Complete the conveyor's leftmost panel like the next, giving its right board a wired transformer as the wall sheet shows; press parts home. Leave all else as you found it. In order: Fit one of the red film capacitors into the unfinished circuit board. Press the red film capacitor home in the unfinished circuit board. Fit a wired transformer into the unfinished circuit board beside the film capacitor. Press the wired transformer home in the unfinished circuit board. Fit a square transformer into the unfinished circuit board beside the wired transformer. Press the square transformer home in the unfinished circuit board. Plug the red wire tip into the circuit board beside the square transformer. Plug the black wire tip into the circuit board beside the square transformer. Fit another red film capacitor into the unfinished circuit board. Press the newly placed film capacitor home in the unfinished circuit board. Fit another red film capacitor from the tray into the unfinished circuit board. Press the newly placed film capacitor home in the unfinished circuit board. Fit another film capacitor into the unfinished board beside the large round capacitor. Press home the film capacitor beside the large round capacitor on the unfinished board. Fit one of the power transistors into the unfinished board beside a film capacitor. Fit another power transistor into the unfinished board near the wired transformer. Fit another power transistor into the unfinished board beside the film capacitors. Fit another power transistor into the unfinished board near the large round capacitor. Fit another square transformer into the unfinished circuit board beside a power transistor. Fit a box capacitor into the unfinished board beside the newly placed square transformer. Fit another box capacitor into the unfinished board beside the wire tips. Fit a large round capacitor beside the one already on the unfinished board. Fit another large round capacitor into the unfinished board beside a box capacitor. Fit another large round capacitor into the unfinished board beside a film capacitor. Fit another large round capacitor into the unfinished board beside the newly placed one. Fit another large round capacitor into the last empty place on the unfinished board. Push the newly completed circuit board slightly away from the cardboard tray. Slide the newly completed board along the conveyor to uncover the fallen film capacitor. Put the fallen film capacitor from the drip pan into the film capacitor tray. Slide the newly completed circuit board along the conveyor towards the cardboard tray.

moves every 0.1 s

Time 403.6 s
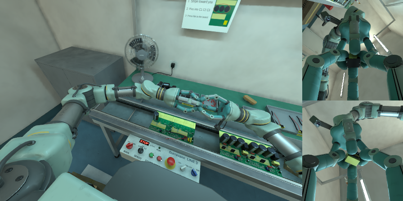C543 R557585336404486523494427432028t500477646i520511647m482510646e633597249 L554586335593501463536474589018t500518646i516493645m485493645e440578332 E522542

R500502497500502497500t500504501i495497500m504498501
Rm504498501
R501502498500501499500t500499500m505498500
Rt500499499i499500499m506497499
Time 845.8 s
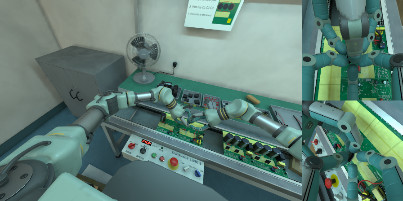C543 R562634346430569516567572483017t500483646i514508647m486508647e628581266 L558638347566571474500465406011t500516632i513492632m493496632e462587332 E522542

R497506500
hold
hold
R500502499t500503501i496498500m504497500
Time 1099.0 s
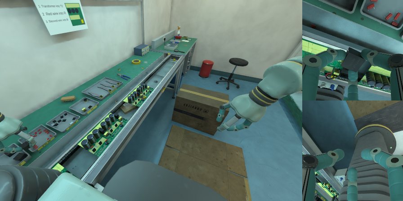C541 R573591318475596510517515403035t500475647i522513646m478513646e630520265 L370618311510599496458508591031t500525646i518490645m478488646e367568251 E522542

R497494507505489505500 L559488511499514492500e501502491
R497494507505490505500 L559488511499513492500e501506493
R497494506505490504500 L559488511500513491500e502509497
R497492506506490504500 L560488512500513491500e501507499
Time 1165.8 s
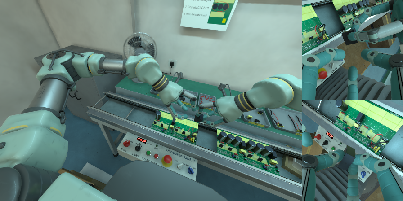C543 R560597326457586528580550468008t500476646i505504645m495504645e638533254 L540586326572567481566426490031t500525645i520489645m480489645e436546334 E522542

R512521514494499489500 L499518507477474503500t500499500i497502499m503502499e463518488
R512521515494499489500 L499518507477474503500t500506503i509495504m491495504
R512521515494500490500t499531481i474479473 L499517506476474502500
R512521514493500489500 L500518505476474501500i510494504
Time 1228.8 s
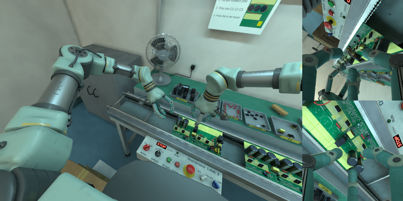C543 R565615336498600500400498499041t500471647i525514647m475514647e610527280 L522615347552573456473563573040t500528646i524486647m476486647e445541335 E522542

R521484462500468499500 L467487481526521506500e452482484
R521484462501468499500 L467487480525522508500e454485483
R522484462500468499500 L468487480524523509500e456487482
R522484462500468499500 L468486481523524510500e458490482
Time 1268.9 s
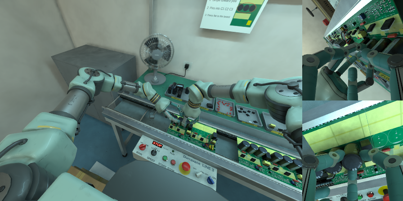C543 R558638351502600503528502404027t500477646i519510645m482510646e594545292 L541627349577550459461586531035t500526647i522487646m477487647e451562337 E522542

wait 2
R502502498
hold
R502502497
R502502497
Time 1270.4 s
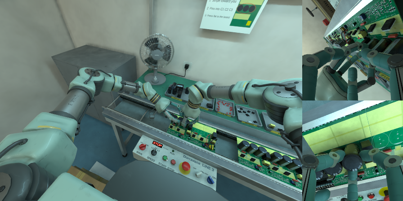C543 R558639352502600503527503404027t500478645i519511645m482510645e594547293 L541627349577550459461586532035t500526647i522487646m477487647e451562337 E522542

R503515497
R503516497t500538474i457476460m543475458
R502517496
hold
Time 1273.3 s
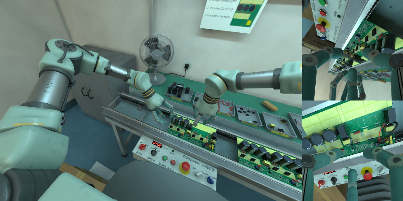C543 R566616336501600503528502404042t500471647i525515647m475514646e609525279 L522618342554579471470551581040t500528647i524486646m476486647e440536333 E522542

R522484463499500500500 L470485486521521511500e460490485
R522484462 L469485485520522511500e459493484
R523484462499500500500 L470485485519523512500e460496484
R523483462 L470485486518524513500e462499485
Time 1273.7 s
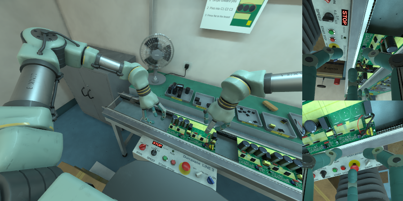C543 R573609322501600502529502404042t500471647i525515647m475514646e619518268 L509612337536591481489525596040t500528647i524486646m476486647e434528329 E522542

R523484463499499501500 L471485486517524514500e463501485
R523484463 L471485487515524514500e465500485
R523484463e502487488 L470486486513525515500e468495484
R522483464499500500500e502489489 L471486487512524515500e469493484
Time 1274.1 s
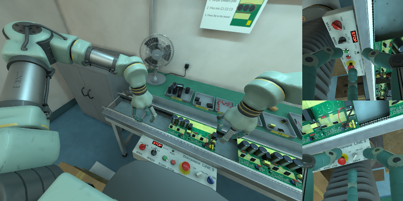C543 R581603309500600502529502404042t500471647i525515647m475514646e629513255 L497607333516598492518505598040t500528647i524486646m476486647e430524326 E522542

R519486470 L476489488510521514500e470499486
R516490477 L483492491507515511500e470502487
R510495487 L491495495503509507500
hold
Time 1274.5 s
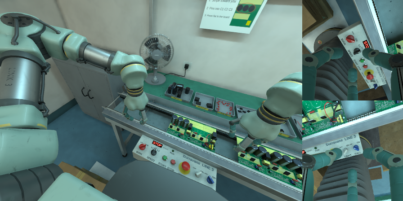C543 R586599300500600501529501404042t500471647i525515647m475514646e635513246 L488603330500600500538500592040t500528647i524486646m476486647e430520325 E522542

hold
hold
hold
hold
hold
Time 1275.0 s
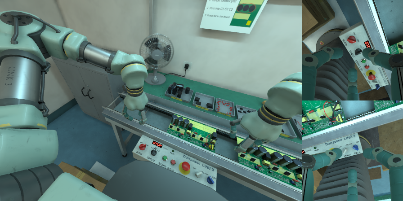C543 R586599300500600501529501404042t500471647i525515647m475514646e635513245 L488603329500600500539500592040t500528647i524486646m476486647e431520325 E522542

R504500499
R505500500 L503500500
hold
hold
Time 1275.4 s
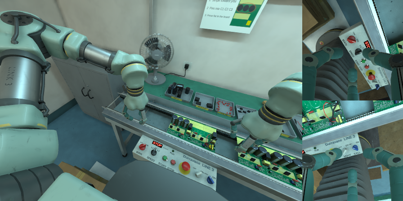C543 R586598300500600501529501404042t500471647i525515647m475514646e635513245 L488603330500600500539500592040t500528647i524486646m476486647e431520325 E522542

hold
hold
B500500495
B500500485
B499500474
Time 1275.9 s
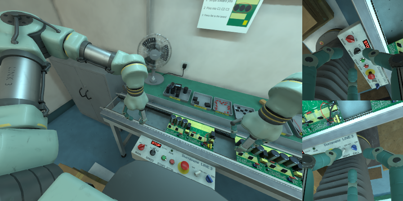C543 R587598300500600501529501404042t500471647i525515647m475514646e635513246 L489603330500600500539500592040t500528647i524486646m476486647e430520324 E522542

B499501464
B498501454
B498501445
B498500437
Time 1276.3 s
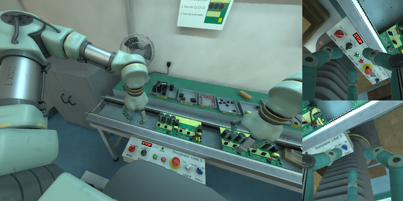C543 R587598300500600501529501404042t500471647i525515647m475514646e635513248 L489603330500600500539500592040t500528647i524486646m476486647e429520323 E522542

B498501431
B498501426
B497501422
B497501419
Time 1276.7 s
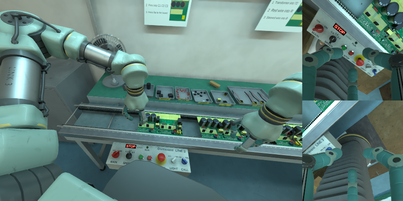C543 R586599300500600501529501404042t500471647i525515647m475514646e634513248 L488603329500600500539500592040t500528647i524486646m476486647e428520322 E522542

B497501417
B498501418
B498501420
B498501424
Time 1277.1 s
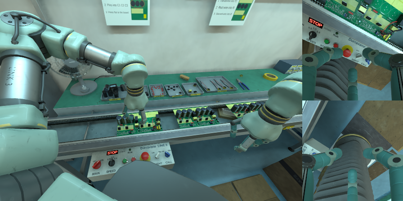C543 R586598300500600501529501404042t500471647i525515647m475514646e634513246 L488603330499600500539500592040t500528647i524486646m476486647e430520326 E522542

B497500428
B497500434
B498501441
B499502450
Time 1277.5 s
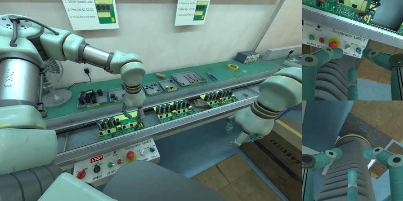C542 R583598307500600501529501404042t500471647i525515647m475514646e628513260 L485602337500600500539500592040t500528647i524486646m476486647e423522331 E522542

B499502459
B499501469
L504499498501500500500 B499500479
B500500490
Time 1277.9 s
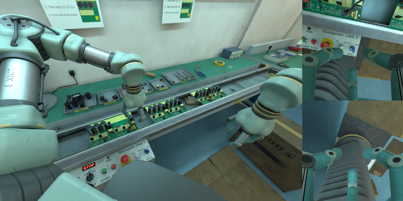C542 R584598305500600501529501404042t500471647i525515647m475514646e630513255 L486603335500600500539500592040t500528647i524486646m476486647e426521329 E522542

B500501493
B501503486
R499501504499500500500 B502506472
B503509459
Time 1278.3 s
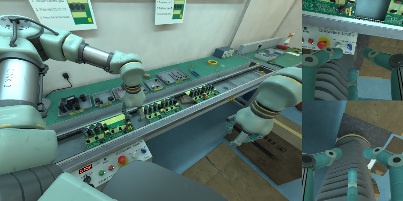C542 R583598306500600501529501404042t500471647i525515647m475514646e628513260 L485603337500600501539499592040t500528647i524486646m476486647e424522331 E522542

B503512448
B504515438
B505516430
B506517425
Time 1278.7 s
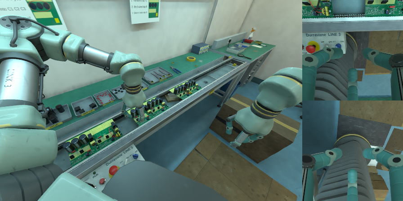C542 R584598306500600500529500404042t500471647i525515647m475514646e629513259 L486603336500600500539500592040t500528647i524486646m476486647e424522328 E522542

B506517422
B505518421
B507516421
B508515424
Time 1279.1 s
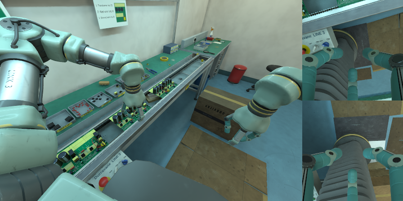C540 R582598311500600502529502404042t500471647i525515647m475514646e624514271 L484602341500600502539498592040t500528647i524486646m476486647e419524338 E522542

B507514431
B505513441
R498502510 B503512452
B501510463
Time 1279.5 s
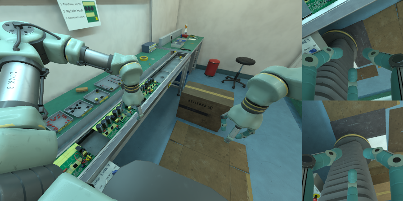C541 R581600312500600500529500404042t500471647i525515647m475514646e623515269 L482605343500600500539500592040t500528647i524486646m476486647e420525335 E522542

B500506476
B499502489
hold
hold
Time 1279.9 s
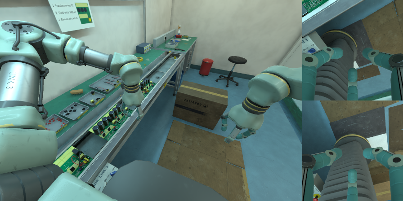C541 R581599313500600501529501404042t500471647i525515647m475514646e623515270 L482604343500600501539499592040t500528647i524486646m476486647e421525339 E522542

hold
hold
hold
R501500502
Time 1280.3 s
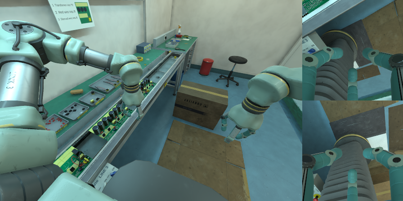C541 R581600313500600501529501404042t500471647i525515647m475514646e623515269 L482604343500600500539500592040t500528647i524486646m476486647e421525339 E522542

hold
hold
hold
R501501502 L480504497500490500500e461504481
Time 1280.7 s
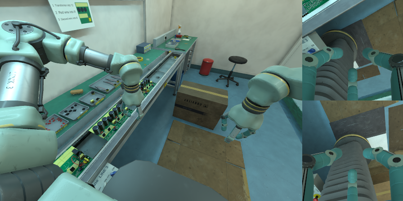C541 R581600313500600501529501404042t500471647i525515647m475514646e622515270 L482604343500600501538499592040t500528647i524486646m476486647e421525339 E522542

R501501502 L459506492500480500500e439514470
L444507488500472500500e423526460
L443506487500471501500e425531455
L444506488500471501500e428536449
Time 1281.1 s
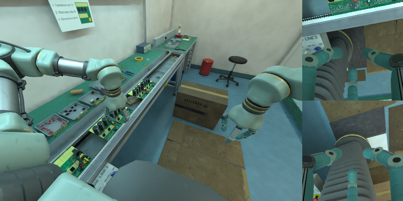C541 R581599313500600501529501404042t500471647i525515647m475514646e623515270 L462606338500600501505499600040t500528647i524486646m476486647e402534330 E522542

L445506488500472501500e432538442
L445506489500472501500
L445506488500472501500
L446506488499472501500
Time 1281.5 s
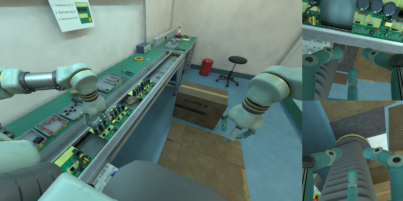C541 R581600313500600501529501404042t500471647i525515647m475514646e623515270 L440608333499600502469498595040t500528647i524486646m476486647e383546313 E522542

L447507488499472501500
L448507488500472501500
R502501503 L447508489500472501500
L446507488500472501500e478546419
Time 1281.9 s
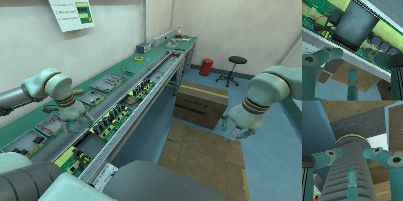C541 R581600313500600501529501404042t500471647i525515647m475514646e623515270 L420610328499600501437498578040t500528647i524486646m476486647e372563293 E522542

L445507488500471501500e483529419
L444506487500471501500e486513418
L443506488500472502500e489508419
L443506488501472502500e493502421
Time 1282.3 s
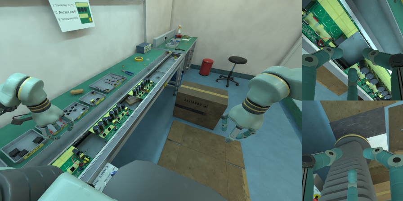C541 R582600313500600501529501404042t500471647i525515647m475514646e623515270 L398612322497600501413497550040t500528647i524486646m476486647e367568273 E522542

L444507488501472501500e497502425
L444507488501472501500e501506432
L444507488501472501500e503504438
L444508488501472501500e504501441
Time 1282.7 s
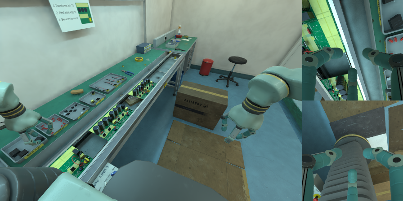C541 R582600313500600501529501404042t500471647i525515647m475514646e623515270 L377614317496600501401496515040t500528647i524486646m476486647e367569259 E522542

L443508488501472500500
L443507488501471500500
L444507488502471501500
L444508487501472501500e505500464
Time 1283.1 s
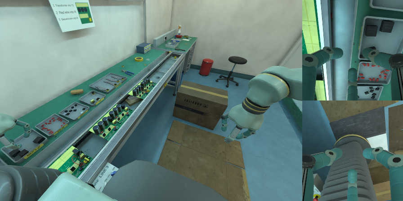C541 R582600313500600501529501404042t500471647i525515647m475514646e623515270 L355616312495600502403496478040t500528647i524486646m476486647e367568251 E522542

L443508487501472501500e505500468
L443507487501473501500
L444508488502475501500
L445513488501483501500e502496485
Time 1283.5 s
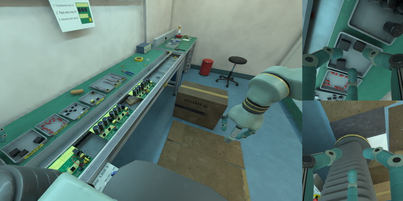C541 R582600313500600501529501404042t500471647i525515647m475514646e623515270 L334618307495600502415496447040t500528647i524486646m476486647e367568249 E522542

L446517488e501498492
L446519488
L448519489
L457517491
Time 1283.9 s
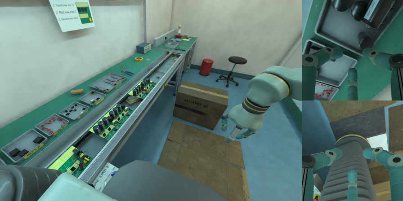C541 R582600313500600501529501404042t500471647i525515647m475514646e624515270 L313625302495600501418496444040t500528647i524486646m476486647e367567255 E522542

L468513494
L483508497
hold
hold
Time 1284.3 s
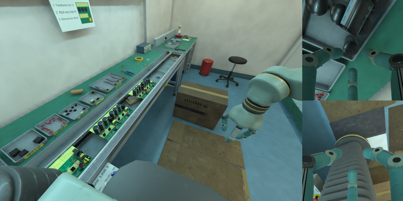C541 R582600313500600501529501404042t500471647i525515647m475514646e624515270 L307627300494600501417496444040t500528647i524486646m476486647e367567261 E522542

L502501501
hold
L502503501500499500500
L502510501501493500500
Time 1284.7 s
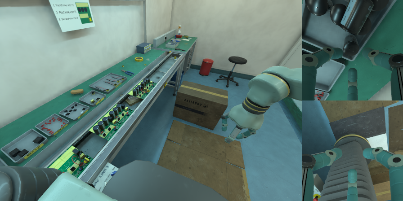C541 R582600313500600501529501404042t500471647i525515647m475514646e624515270 L307628300494600501418496443040t500528647i524486646m476486647e366567261 E522542

L502518500501487500500
L502522499501485499500
L503521499500488499500
L503519500500493500500
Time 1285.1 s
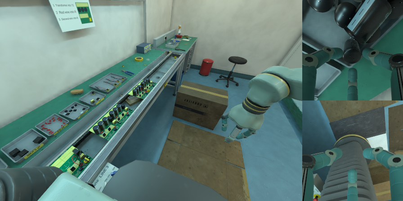C541 R582600313500600501529501404042t500471647i525515647m475514646e624515270 L307635300495600501428497430040t500528647i524486646m476486647e367571261 E522542

L502516501
L502513501
L502509501
L502506501
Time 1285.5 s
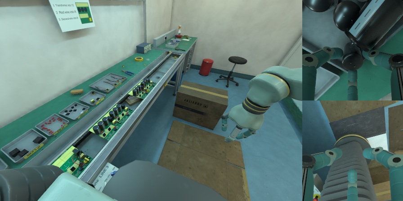C541 R582600313500600501529501404042t500471647i525515647m475514646e624515270 L307639300494600501429497429040t500528647i524486646m476486647e368574262 E522542

hold
hold
Lt500495500i497502500m504502500
Li496502500
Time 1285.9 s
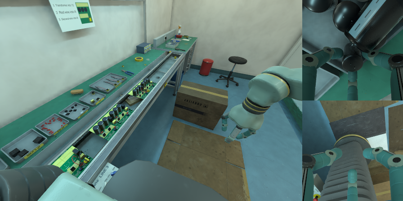C541 R582600313500600501529501404042t500471647i525515647m475514646e624515270 L307639300494600501429497429039t500527647i524487646m476486647e368574262 E522542

Lt500495500m504502500
Lt500495500i496502500m504503500
Lt500499500i499501500m501501500
Lt500493497i491505496m509505496
Lt500487494i484509492m516509492
Lt500485493i482511490m518510490
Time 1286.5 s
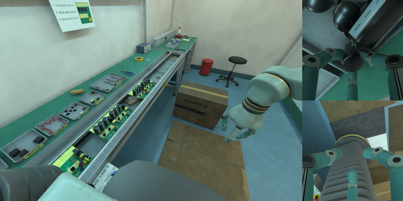C541 R582600313500600501529501404042t500471647i525515647m475514646e624515270 L307639300494600501429497429030t500522647i520488646m480488646e368574262 E522542

Lt500489495i486509493m514508493
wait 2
Lm513508494
hold
L502501502
L502501503
